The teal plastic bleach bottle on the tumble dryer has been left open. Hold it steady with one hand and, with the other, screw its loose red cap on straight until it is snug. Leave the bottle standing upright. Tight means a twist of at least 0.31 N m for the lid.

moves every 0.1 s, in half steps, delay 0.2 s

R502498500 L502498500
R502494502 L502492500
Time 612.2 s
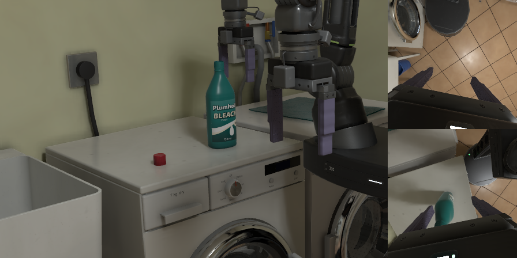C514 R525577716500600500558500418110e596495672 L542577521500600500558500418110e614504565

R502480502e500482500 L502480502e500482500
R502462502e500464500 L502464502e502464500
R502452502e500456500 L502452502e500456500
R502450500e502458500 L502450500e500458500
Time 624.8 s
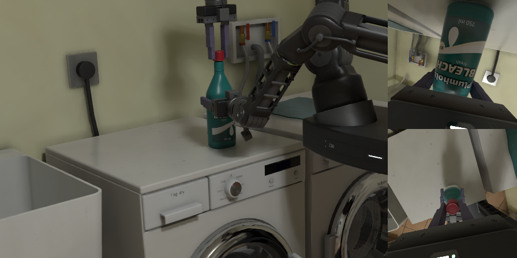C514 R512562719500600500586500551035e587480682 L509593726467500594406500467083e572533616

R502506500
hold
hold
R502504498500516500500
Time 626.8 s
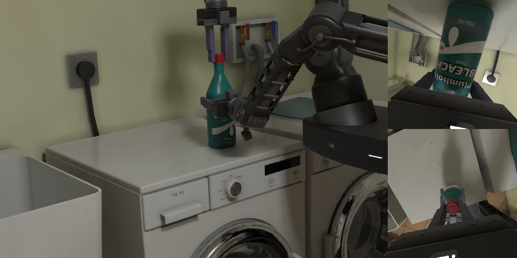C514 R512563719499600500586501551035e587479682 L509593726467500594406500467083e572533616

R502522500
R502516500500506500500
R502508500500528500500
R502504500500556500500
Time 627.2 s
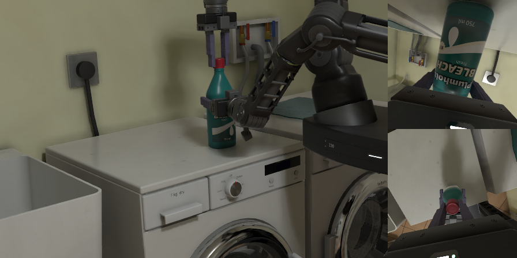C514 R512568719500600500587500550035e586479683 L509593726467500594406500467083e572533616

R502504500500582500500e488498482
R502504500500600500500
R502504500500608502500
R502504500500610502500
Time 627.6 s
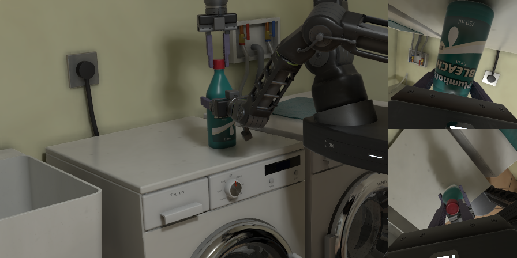C514 R512568719500600500600500505035e584479681 L509593726467500594406500467083e572533616

R502504500500610502500e485500477
R502506500500610500500
R502506498500610502500
R502506498500610502500e484500475
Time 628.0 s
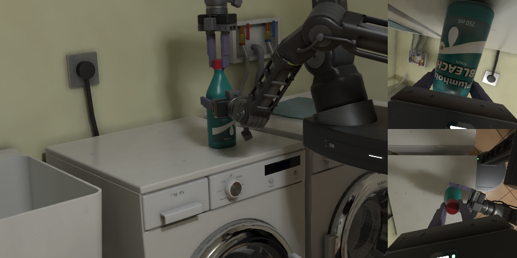C514 R512568719501600499564499423035e581479675 L509593726467500594406500467083e572533616

R500506500500610502500
R500506500500610502500
R500506500500610502500e479504472
R500506500502610500500
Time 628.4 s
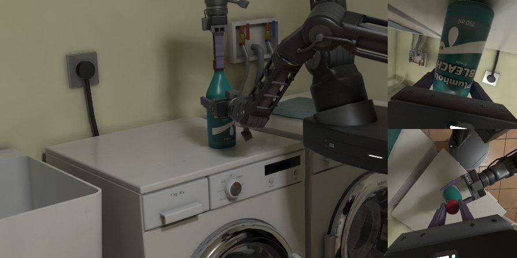C514 R512568719500600499497499400035e579479671 L509593726467500594406500467083e572533616

R500506500502610500500
R502506500502610502500
R502506500502610502500e493502489
R500506500502610500500e498500498
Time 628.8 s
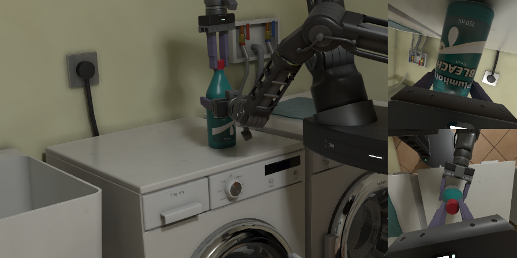C514 R512568718500600499418500443035e574480664 L509593726467500594406500467083e572533617

R500506502500610500500e496500499
R500506502500610500500e498500500
R502506500502610500500e500500502
R502506500502608500500e500500498
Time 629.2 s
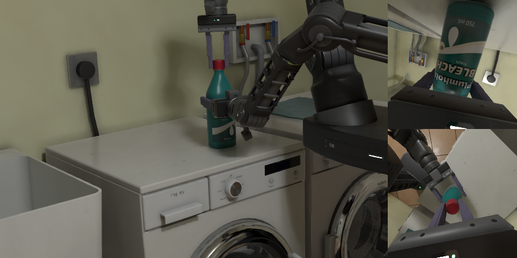C514 R512568719500600499403500522035e573480664 L509593726467500594406500467083e572533617

R502506500500596500500e500500502
R502506502500582500500e501500504
R502506502500562500500e503500505
R502506500500540500500
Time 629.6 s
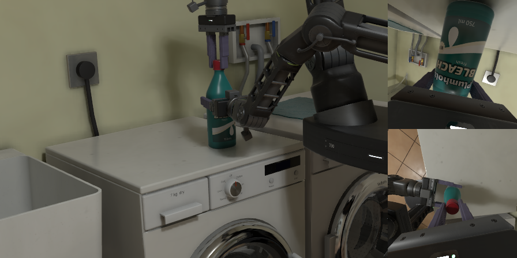C514 R512568718500600499436500577035e573480664 L509593726467500594406500467083e572533616

R502506500500520500500
hold
hold
R502506500502506502518 L502498500498496502510
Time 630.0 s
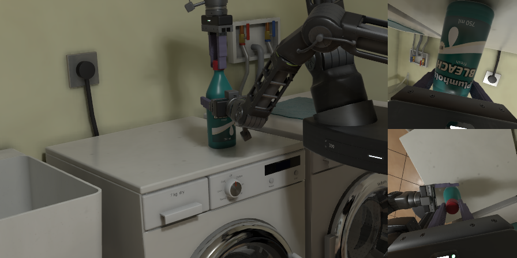C514 R512568719500600499456501590035e573480665 L509593726469500595405500469083e572534616

L502498498500496502509
R500506500500506500500
L502498500498496500500
hold
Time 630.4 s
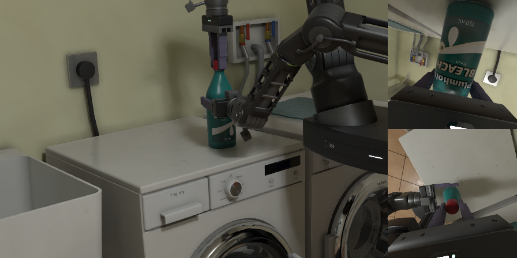C514 R512569718500600500457500590041e574480664 L510593725468499595405500468083e572534616

hold
R503494497500500500517 L503500495500500500518
R504484499 L507500484
R505470497 L513498466
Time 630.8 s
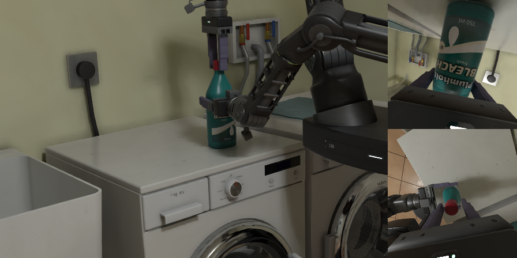C514 R512569719500600500458500591057e573480664 L510593726467500594406500467092e572533616

R514452491 L520498444
R523442485 L525498429
R532448478 L526498424
R539460475 L523500431
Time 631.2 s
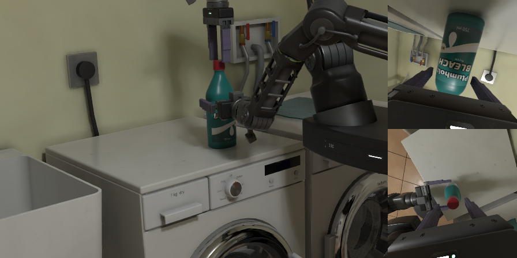C514 R513561717500600500458500591070e575480662 L512593716467501594406500467110e572529612

R534474480500500500500e535500482 L515498447
R524484486e536496504 L511498467
R515494493e523498509 L507500484
hold
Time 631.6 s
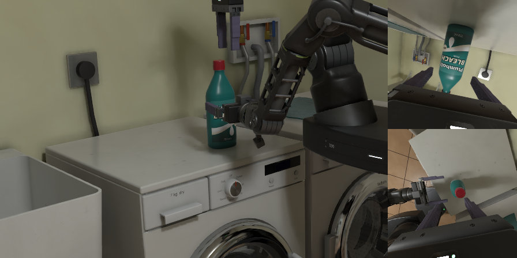C514 R520554713499600500458500591070e582481655 L516592703467500594406500467110e572524603

hold
R502498500
hold
hold
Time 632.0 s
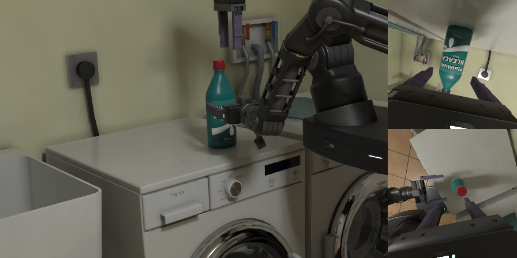C514 R521553712500600500458500591070e585481656 L516593702467500594406500467110e572523602

hold
hold
hold
hold
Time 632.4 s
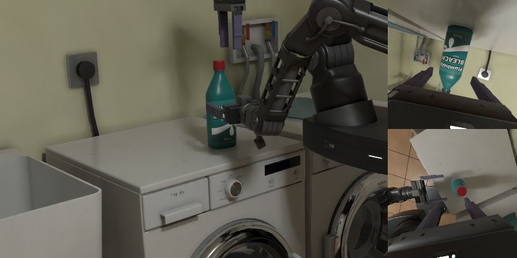C514 R521553712500600500458500591070e585481657 L516593702467500594406500467110e572523602

hold
hold
hold
hold
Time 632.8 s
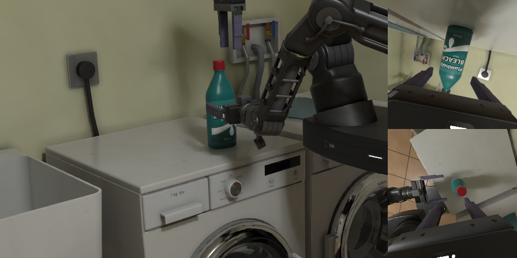C514 R521553712500600500458500591070e585481657 L516593702467500594406500467110e572523602

done
